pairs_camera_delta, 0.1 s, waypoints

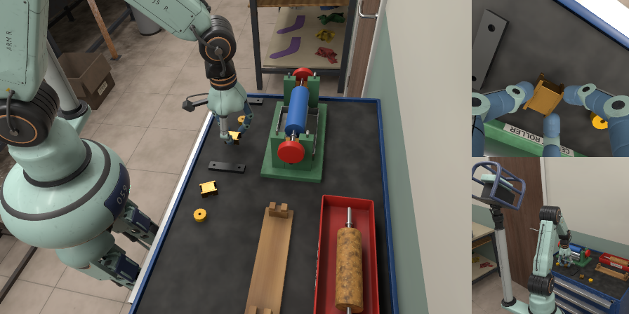R -8 -64 831, 12 67 74, 23 -74 63, 31, tips 0 -27 148, 18 13 147, -18 12 147. Base. Camera 1572, -12 -67 -74

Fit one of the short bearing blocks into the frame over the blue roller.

position x=+54 y=-60 z=-22 grip=-15 thumb thumb_x=+0 thumb_y=+13 thumb_z=-5 index index_x=-3 index_y=-8 index_z=-2 middle middle_x=+2 middle_y=-8 middle_z=-2 | base forward=+0 left=+0 turn_left=+0.0
